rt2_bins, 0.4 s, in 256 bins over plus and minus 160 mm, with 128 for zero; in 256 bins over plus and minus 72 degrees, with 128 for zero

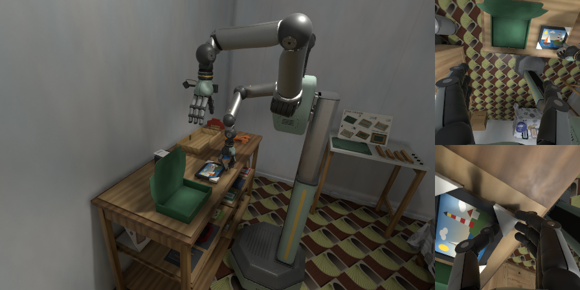R 385 44 62, 4 1 -100, -84 -54 -4, 25, tips 0 -23 145, 23 21 147, 0 20 147, -23 20 146. L 366 447 522, 0 0 -100, 0 -100 0, 126, tips 0 76 145, 23 -74 147, 0 -74 147, -23 -74 147. Base. Camera -11 1222 798, 33 -84 -43, -92 -40 6

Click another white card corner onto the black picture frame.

0 128 128 130 128 128 128 191 128 127 128 128 130 128 128 130 128 128 130 128 128 128 128 128 128 128 0 128 128 128 128 128 128 128 128 128 128 128 128 128 128 128
